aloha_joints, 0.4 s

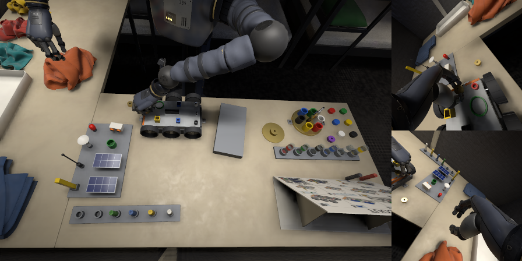R joints 97 77 -79 119 89 -69 19, 482 -290 243, 0 0 -100, 91 42 0, 25, tips 15 27 124, 24 67 125, 6 67 125, -10 40 66, -21 39 59. L joints 113 29 -130 115 67 -24 44, 475 32 80, 0 0 -100, -56 83 0, 20, tips 15 -29 124, 24 -65 125, 6 -64 124, -10 -43 56, -22 -42 51. Torso joints 702. Base. Camera 806 360 744, -44 -14 -89, -41 91 6
[1.968, 0.512, -2.276, 2.007, 1.175, -0.424, 0.773, 0.21, 0.015, -0.029, 0.124, 0.024, -0.065, 0.125, 0.006, -0.064, 0.124, -0.010, -0.043, 0.056, -0.022, -0.042, 0.051, 1.690, 1.339, -1.382, 2.076, 1.545, -1.211, 0.340, 0.26, 0.015, 0.027, 0.124, 0.024, 0.067, 0.125, 0.006, 0.067, 0.125, -0.010, 0.040, 0.066, -0.021, 0.039, 0.059, 0.702, 0.000, 0.000, 0.000]

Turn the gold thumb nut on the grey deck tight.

[1.838, 0.526, -2.098, 2.097, 0.874, -0.850, 1.358, 0.31, 0.015, -0.025, 0.124, 0.024, -0.070, 0.125, 0.006, -0.069, 0.124, -0.010, -0.044, 0.056, -0.021, -0.041, 0.052, 1.690, 1.340, -1.382, 2.075, 1.546, -1.211, 0.338, 0.26, 0.015, 0.027, 0.124, 0.024, 0.067, 0.125, 0.006, 0.067, 0.125, -0.010, 0.040, 0.066, -0.021, 0.039, 0.059, 0.702, 0.000, 0.000, 0.000]
